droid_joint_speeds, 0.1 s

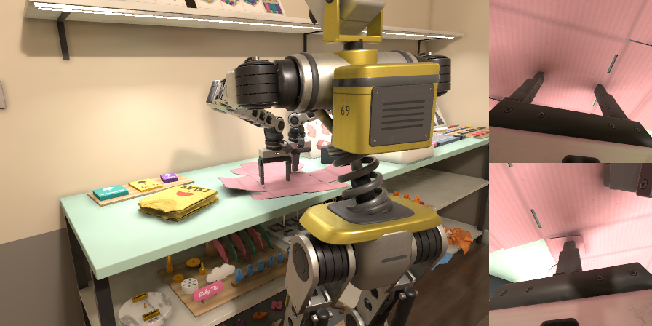R joints 83 13 -110 55 91 -63 45, 580 -102 25, 14 0 -99, -1 100 0, 0. L joints 85 6 -114 65 96 -66 60, 496 17 15, 0 0 -100, 0 100 0, 94. Torso joints 441. Base. Camera -636 446 387, 94 -26 -24, -27 -96 -4

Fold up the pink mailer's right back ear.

[0.30, 0.12, -0.10, 0.25, 0.23, -0.15, 0.03, 1.00, 0.06, 0.03, 0.02, 0.07, 0.02, -0.04, 0.02, 0.14, -0.030, 0.000, 0.000, 0.00]
